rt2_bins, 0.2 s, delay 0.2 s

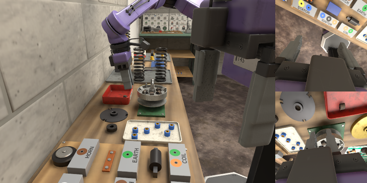R 505 -153 101, -17 5 -98, -27 -96 0, 27. L 451 329 241, 0 1 -100, 0 -100 -1, 94. Base. Camera 592 517 352, -16 -91 -38, -98 18 -1

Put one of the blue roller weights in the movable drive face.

0 122 171 126 134 154 129 182 128 128 128 128 128 128 0 128 128 128
